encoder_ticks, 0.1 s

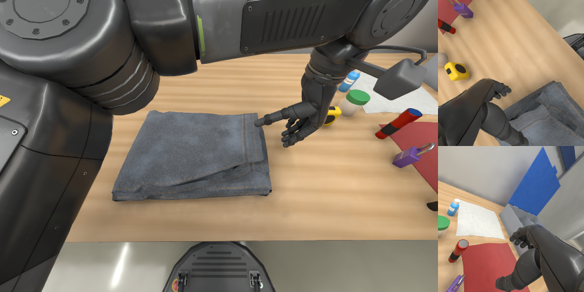R joints 136 97 -70 123 63 -103 49, 400 -528 202, 24 -20 -95, 73 -61 31, 78, tips 15 0 124, 21 93 126, 4 93 125, -13 93 122, -27 92 108. L joints 131 -15 -93 64 114 -95 -11, 446 -132 82, 0 64 -77, 0 77 64, 96, tips 15 9 124, 21 -102 125, 4 -102 125, -13 -103 122, -27 -100 105. Torso joints 100. Base. Head 0 38. Camera 230 -3 347, 56 0 -83, 0 -100 0
3592,3148,1256,3447,2767,873,2605,78,15,0,124,21,93,126,4,93,125,-13,93,122,-27,92,108,3544,1879,995,2776,3342,970,1917,96,15,9,124,21,-102,125,4,-102,125,-13,-103,122,-27,-100,105,100,0,0,2048,2049,2481

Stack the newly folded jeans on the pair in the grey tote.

3588,3151,1251,3450,2765,879,2608,78,15,0,124,21,93,126,4,93,125,-13,94,122,-27,95,107,3541,1884,981,2787,3348,984,1917,96,15,9,125,21,-103,125,4,-102,125,-13,-103,122,-28,-102,104,102,0,0,2048,2050,2481
